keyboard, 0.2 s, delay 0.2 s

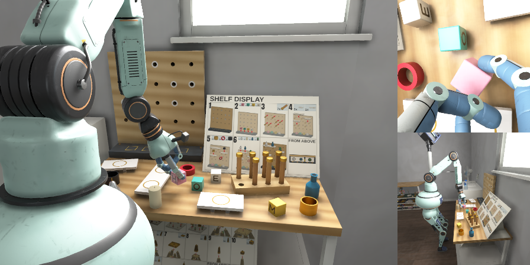R -71 421 826, 44 88 16, -66 44 -61, 40, tips 0 29 102, 25 13 150, -24 12 150. Base. Camera 502, -1 33 94, 100 2 0

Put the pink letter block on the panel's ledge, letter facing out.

> a18 r1 w55 k1 q5 l1 x15
